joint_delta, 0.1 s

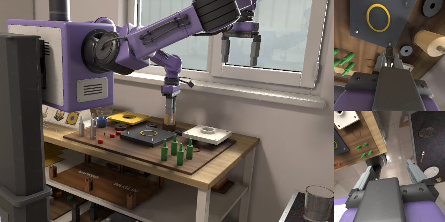R joints 161 65 35 99 -22 -124 66, 450 -400 419, 0 0 -100, 0 -100 0, 94. L joints 105 -13 27 47 -5 -73 160, 610 11 142, -1 0 -100, 96 29 -1, 24. Torso joints 823. Base. Camera -537 -947 515, 74 63 -24, 66 -75 4

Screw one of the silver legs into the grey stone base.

R500500500500500500500500 L459490488465495509492477 B500500500
